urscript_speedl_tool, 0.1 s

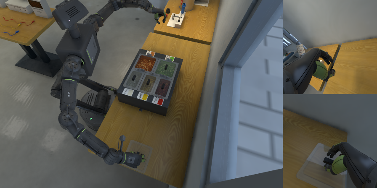R -31 1043 224, 13 93 35, 94 0 -35, 31, tips 15 24 125, 24 70 125, 6 70 126, -10 40 66, -22 39 59. L 157 804 1227, 27 96 -4, -91 25 -32, 24, tips 15 -27 124, 24 -67 125, 6 -67 125, -10 -41 66, -21 -39 60. Base. Camera 1065, -1 84 54, 100 1 0

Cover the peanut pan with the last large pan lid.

speedl(in_tool([0.000, 0.000, 0.000, 0.00, 0.00, 0.00]), a=5) # right
rq_move(173) # right
set_thumb([0.000, 0.000, 0.000]) # right
set_index([0.000, 0.000, 0.000]) # right
set_middle([0.000, 0.000, 0.000]) # right
set_ring([0.000, 0.000, 0.000]) # right
set_little([0.000, 0.000, 0.000]) # right
speedl(in_tool([0.000, 0.000, 0.000, 0.00, 0.00, 0.00]), a=5) # left
rq_move(191) # left
set_thumb([0.000, 0.000, 0.000]) # left
set_index([0.000, 0.000, 0.000]) # left
set_middle([0.000, 0.000, 0.000]) # left
set_ring([0.000, 0.000, 0.000]) # left
set_little([0.000, 0.000, 0.000]) # left
set_base([0.000, 0.000, 0.00])
